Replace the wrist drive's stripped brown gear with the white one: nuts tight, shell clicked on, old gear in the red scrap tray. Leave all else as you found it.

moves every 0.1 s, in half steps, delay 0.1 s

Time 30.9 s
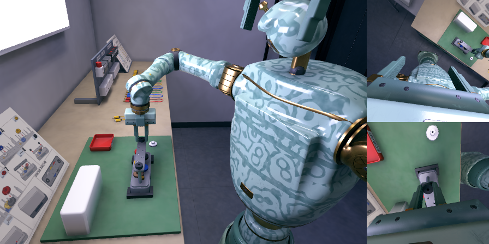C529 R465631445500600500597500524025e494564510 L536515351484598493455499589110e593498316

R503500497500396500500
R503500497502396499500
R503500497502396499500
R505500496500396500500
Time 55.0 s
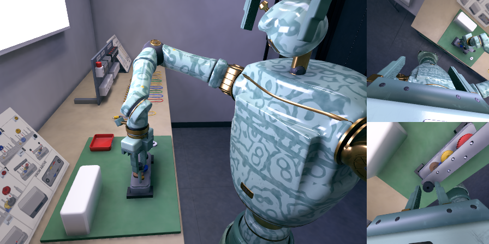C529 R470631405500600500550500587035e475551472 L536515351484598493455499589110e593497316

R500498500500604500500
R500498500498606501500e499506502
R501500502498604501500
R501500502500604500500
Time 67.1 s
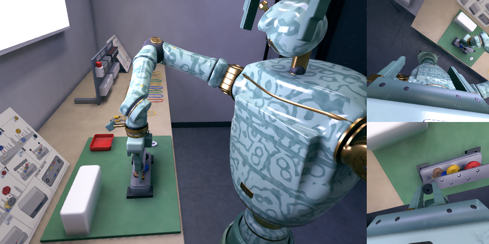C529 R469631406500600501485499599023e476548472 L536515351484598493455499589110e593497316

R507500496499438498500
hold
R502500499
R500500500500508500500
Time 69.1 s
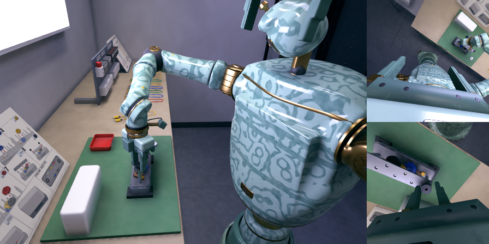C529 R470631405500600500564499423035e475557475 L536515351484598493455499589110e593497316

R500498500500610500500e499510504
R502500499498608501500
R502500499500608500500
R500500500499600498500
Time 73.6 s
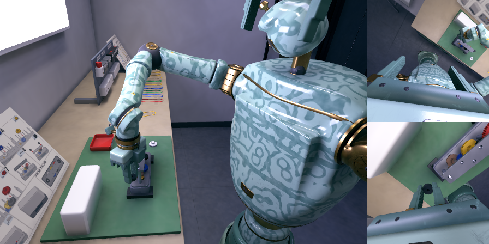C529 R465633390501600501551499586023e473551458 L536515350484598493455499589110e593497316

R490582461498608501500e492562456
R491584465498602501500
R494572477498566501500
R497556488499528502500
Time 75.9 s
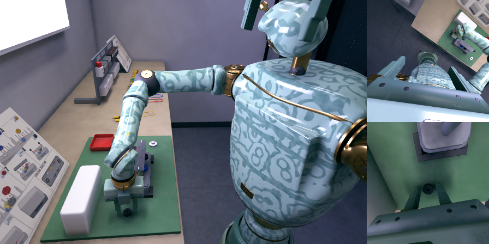C529 R463658381500600500598500520038e472570445 L536515350484598493455499589110e593498316

R501476502
R502458508500522500500
R502444514500548500500
R503438520500574500500
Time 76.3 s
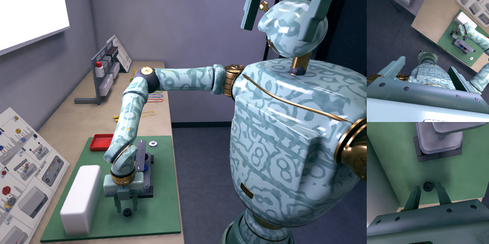C529 R463653382500600500599500513038e472567447 L536515350484598493455499589110e593498316

R504440524499592498500
R503442526499598498500
R503444528500602500510
R505450532500602500500
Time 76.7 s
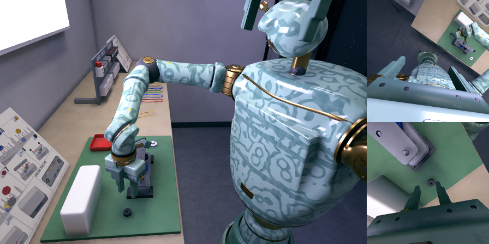C529 R463640387500600499586499450038e472561455 L536515350484598493455499589110e593498316

R504456538501602498500
R504468545501600498500
R507480550499600498500
R507488556500602500500e510502559
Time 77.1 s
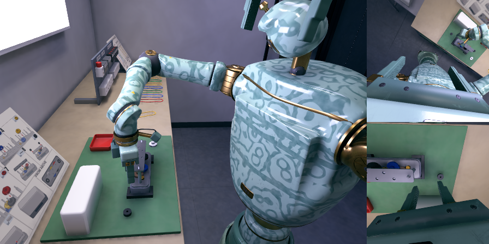C529 R464630395500600500526500403048e472558465 L536515350484598493455499589110e593498316

R506494561500600500500e512502559
R509498564499600498500
R507500564499602498500
R507500564501602498500
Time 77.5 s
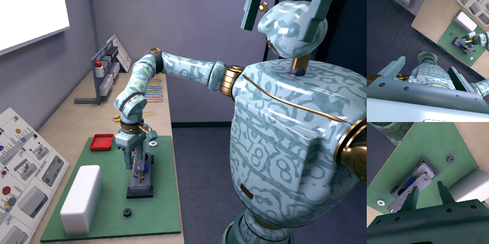C529 R466629408500600499450499413048e475560479 L536515350484598493455499589110e593498316

R507502564501600498500
R506502554500586500500
R506502544500570500500
R503502528502544499500
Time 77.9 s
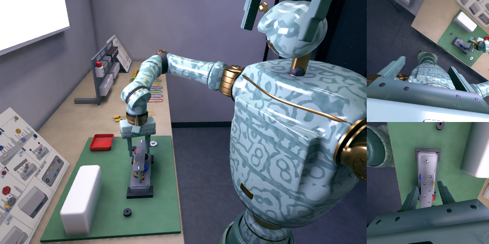C529 R467629421500600499405500469048e481564492 L536515351484598493455499589110e593498316

hold
hold
hold
hold
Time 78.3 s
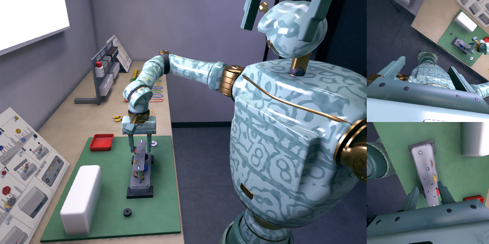C529 R468629425500600500401500489048e482565495 L536515350484598493455499589110e593498316

hold
hold
R502514499e500498500
R501528502
R501524502
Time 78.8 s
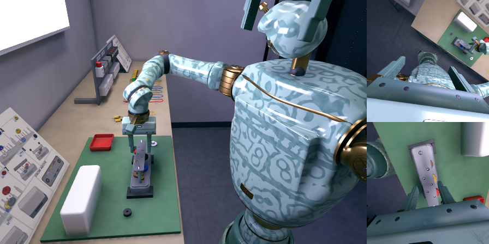C529 R468630425500600500401500488048e482565495 L536515351484598493455499589110e593498316

R500514500
hold
hold
R502498499500502500478
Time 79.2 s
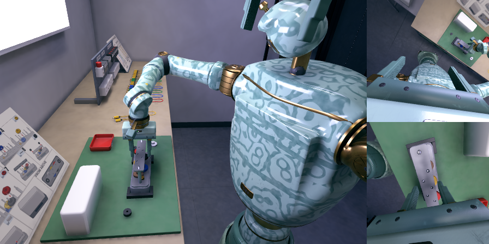C529 R468634425500600500401500488048e482566494 L536515351484598493455499589110e593498316

hold
hold
hold
hold
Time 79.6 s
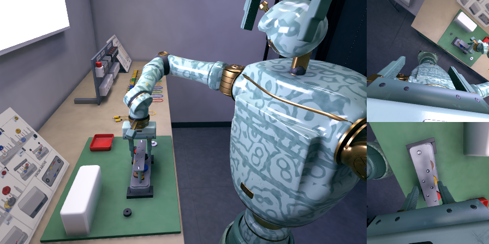C529 R468634425500600500401500489048e482566494 L536515351484598493455499589110e593498316

R502500501
R502496501
R502480501
R499462502500500500490
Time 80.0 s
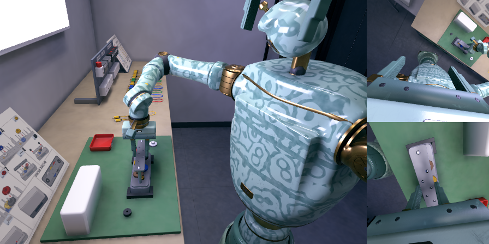C529 R467633425500600500401500489033e482566494 L536515350484598493455499589110e593498316

R480466510
R456480520
R435496528
R422510534500500500500
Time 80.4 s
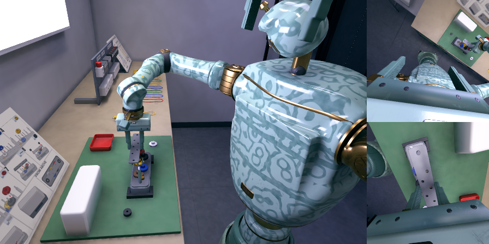C529 R461628428500600500401500489033e483564496 L536515351484598493455499589110e593498316

R418518535
R420524532
R433542527
R451564519
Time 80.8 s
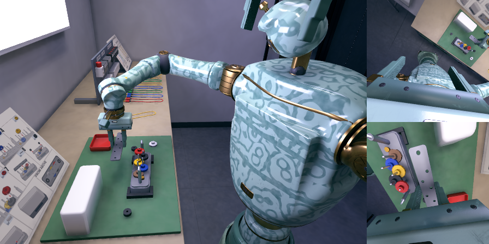C529 R443633435501600500401501489033e482565495 L536515351484598493455499589110e593498316

R474582511
R493590504e491532484
R500580500
R501564498
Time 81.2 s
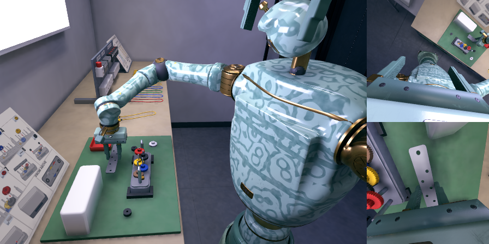C529 R438651437501600500401501489033e480572491 L536515351484598493455499589110e593497316

R502542499
R502524499
R502510499
hold
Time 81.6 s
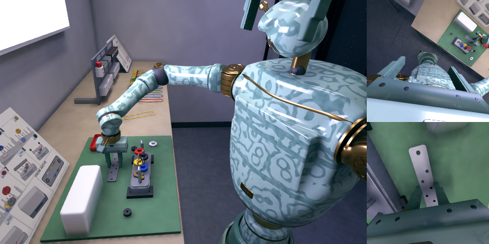C529 R438659437500600500401500489033e480576490 L536515351484598493455499589110e593497316

hold
R500500500
hold
hold
hold
R500498500
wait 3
R502498499500500500515
hold
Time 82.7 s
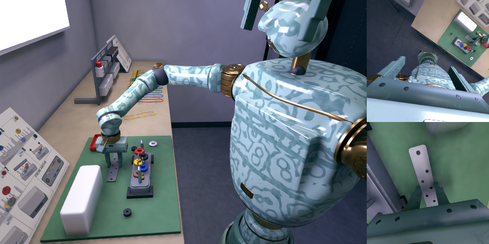C529 R438659437500600500401500489033e479576489 L536515351484598493455499589110e593497316

hold
hold
hold
R500496500
R502490499
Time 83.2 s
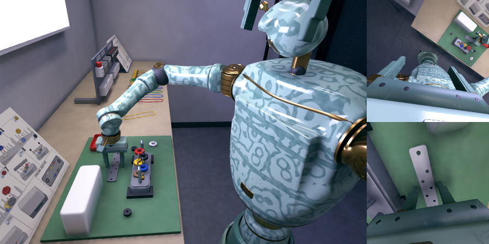C529 R438659437500600500401500489048e480576490 L536515351484598493455499589110e593497316

R508472500
R516448500
R529432498
R539424498
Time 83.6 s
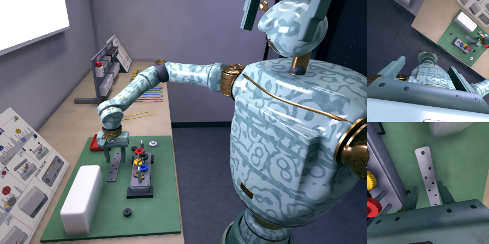C529 R440651437500600500401500489048e480573492 L536515351484598493455499589110e593497316

R545422498
R547422498499500498480
R557434495
R569452494
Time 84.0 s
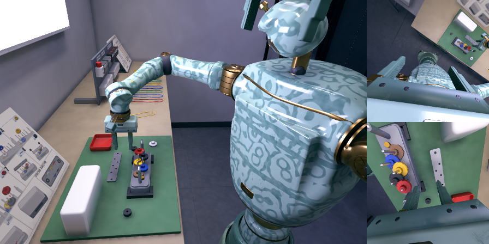C529 R450634436500600499401500489029e484567498 L536515351484598493455499589110e593497316

R569478496
R559504496
R536516496
R514514498
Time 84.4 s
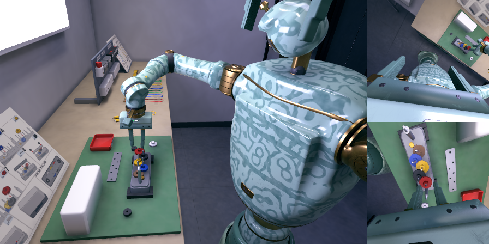C529 R464631435500600500401500489028e487566503 L536515351484598493455499589110e593497316

R504508499
R502504499
hold
hold
